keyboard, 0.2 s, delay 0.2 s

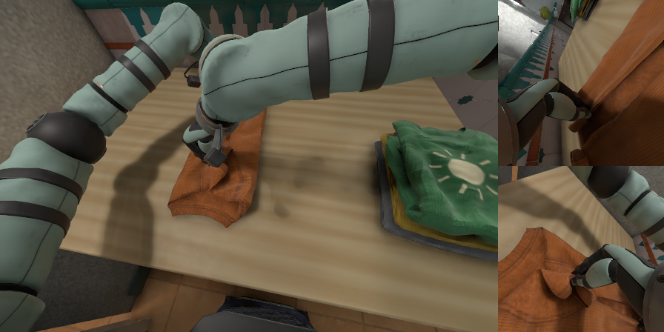R -100 299 215, 9 99 -4, -90 10 42, 0, tips 12 32 106, 18 41 105, 3 41 107. L -29 309 455, 7 96 27, -100 7 2, 0, tips 13 -33 106, 18 -43 106, 4 -41 107. Base. Head 10 33. Camera 1126, -6 83 55, 100 7 0

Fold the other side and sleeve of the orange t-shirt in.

R> a3 r1 w1 i1 q1 j3 z9 thumb -3 -38 13 index 2 29 8 middle 0 24 5 L> a2 j3 z9 thumb -3 41 13 index 2 -30 8 middle 0 -24 5
